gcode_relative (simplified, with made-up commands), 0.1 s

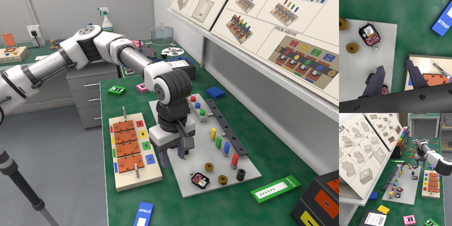R 717 -203 68, -1 -1 -100, -96 -29 1, 46. Base. Camera 601 -566 506, 23 77 -59, 95 -30 -2

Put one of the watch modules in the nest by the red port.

G91 G1 X10.1 Y-9.8 Z-2.0 A0.0 B-0.3 C2.4 S46.5
